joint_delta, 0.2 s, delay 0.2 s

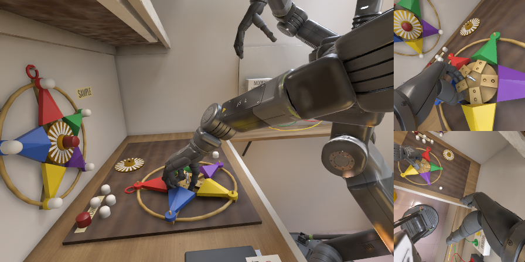R joints 125 -10 -70 76 -72 104 -119, 269 155 1271, -33 -24 -91, 78 48 -40, 96, tips 15 -12 123, 21 106 124, 4 106 125, -13 107 122, -28 104 102. L joints 82 116 -108 126 38 -46 69, 255 538 894, 0 1 -100, -82 -57 0, 28, tips 15 -26 124, 24 -68 125, 6 -69 125, -10 -43 56, -22 -42 51. Torso joints 322. Base. Camera -117 823 1211, 69 -65 -31, -69 -72 -4

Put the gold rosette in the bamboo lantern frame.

R500501500501500500500500 L495506521506520491486504t500502500i500497500m500500500r500500500l500501501 B500500500
